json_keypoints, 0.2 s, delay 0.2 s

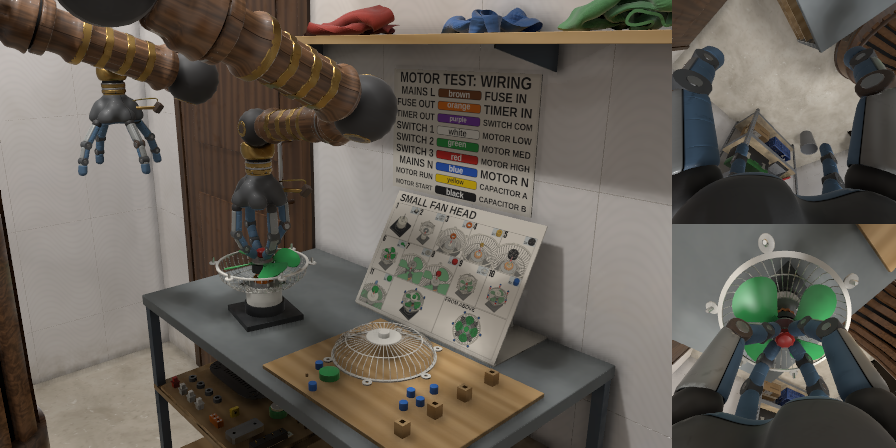R 612 86 167, 0 0 -100, -95 30 0, 24, tips 0 -21 179, 22 0 179, 1 23 179, -21 0 179. L 562 562 323, 0 0 -100, 0 -100 0, 195, tips 0 110 179, 110 0 179, 0 -110 179, -110 0 179. Base. Camera -330 -930 634, 73 62 -28, 64 -77 -1
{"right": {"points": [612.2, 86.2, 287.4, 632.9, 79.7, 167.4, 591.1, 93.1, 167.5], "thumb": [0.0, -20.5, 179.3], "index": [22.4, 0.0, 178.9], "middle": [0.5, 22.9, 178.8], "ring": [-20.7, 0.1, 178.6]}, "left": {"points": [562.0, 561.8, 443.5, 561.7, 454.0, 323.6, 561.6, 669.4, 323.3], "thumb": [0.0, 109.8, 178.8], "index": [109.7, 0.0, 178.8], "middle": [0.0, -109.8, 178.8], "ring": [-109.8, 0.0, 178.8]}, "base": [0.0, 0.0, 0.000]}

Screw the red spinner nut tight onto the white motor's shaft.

{"right": {"points": [610.7, 87.2, 287.8, 617.2, 73.9, 167.8, 604.7, 99.9, 167.8], "thumb": [0.0, -10.0, 174.2], "index": [7.3, -0.4, 171.4], "middle": [0.3, 7.6, 171.2], "ring": [-6.4, 0.2, 171.1]}, "left": {"points": [561.5, 561.6, 443.8, 561.5, 453.9, 323.8, 561.3, 669.3, 323.8]}, "base": [-0.1, -0.1, 0.000]}
